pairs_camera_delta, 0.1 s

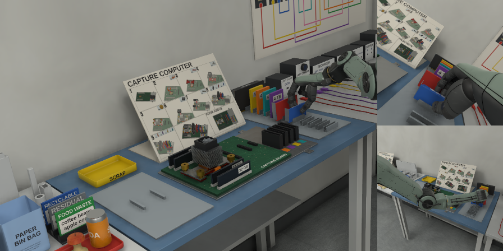R 410 -72 1831, -19 84 50, -64 -49 59, 22, tips 19 35 148, 31 76 150, 9 77 150, -13 48 80. Base. Camera 1493, -11 -93 -36

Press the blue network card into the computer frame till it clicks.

position x=+0 y=+0 z=+0 grip=-3 thumb thumb_x=+0 thumb_y=+2 thumb_z=+0 index index_x=+0 index_y=-2 index_z=+0 middle middle_x=+0 middle_y=-2 middle_z=+0 ring ring_x=+0 ring_y=+0 ring_z=+0 | base forward=+0 left=+0 turn_left=+0.0
